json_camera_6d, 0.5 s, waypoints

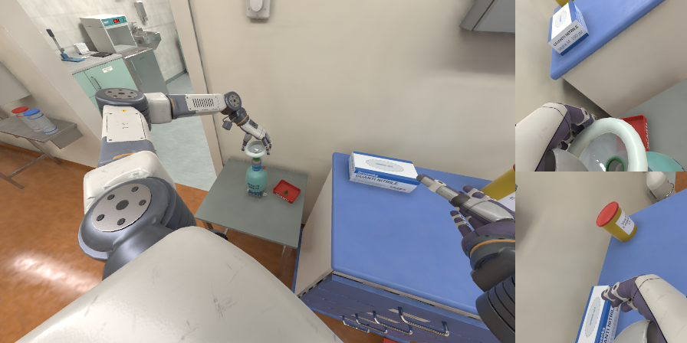R 357 29 323, -5 -60 80, 94 23 23, 96, tips 15 -12 123, 21 106 124, 4 106 125, -13 107 122, -28 104 102. L -7 -94 755, -1 67 74, -99 -13 10, 93, tips 15 10 123, 21 -103 124, 4 -93 125, -12 -93 121, -27 -94 107. Base. Head 46 48. Camera 1533, 0 -67 -74
{"right": {"position": [0.357, 0.029, 0.323], "rotation": [0.324, -0.767, -0.554, 0.945, 0.229, 0.235], "gripper": 0.096, "thumb": [0.015, -0.012, 0.123], "index": [0.021, 0.106, 0.124], "middle": [0.004, 0.106, 0.125], "ring": [-0.013, 0.107, 0.122], "little": [-0.028, 0.104, 0.102]}, "left": {"position": [-0.007, -0.094, 0.755], "rotation": [-0.164, 0.730, -0.664, -0.986, -0.131, 0.100], "gripper": 0.093, "thumb": [0.015, 0.010, 0.123], "index": [0.021, -0.103, 0.124], "middle": [0.004, -0.093, 0.125], "ring": [-0.012, -0.093, 0.121], "little": [-0.027, -0.094, 0.107]}, "base": [0.000, 0.000, 0.000], "head": [0.810, 0.832]}

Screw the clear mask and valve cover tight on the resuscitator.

{"right": {"position": [0.358, 0.029, 0.324], "rotation": [0.325, -0.768, -0.552, 0.944, 0.230, 0.236], "gripper": 0.096, "thumb": [0.015, -0.012, 0.123], "index": [0.021, 0.106, 0.124], "middle": [0.004, 0.106, 0.125], "ring": [-0.013, 0.107, 0.122], "little": [-0.028, 0.104, 0.102]}, "left": {"position": [-0.005, -0.093, 0.755], "rotation": [-0.939, 0.254, -0.232, -0.343, -0.697, 0.630], "gripper": 0.078, "thumb": [0.015, -0.019, 0.127], "index": [0.021, -0.085, 0.128], "middle": [0.004, -0.089, 0.125], "ring": [-0.012, -0.093, 0.121], "little": [-0.027, -0.094, 0.108]}, "base": [0.000, 0.000, 0.000], "head": [0.807, 0.830]}
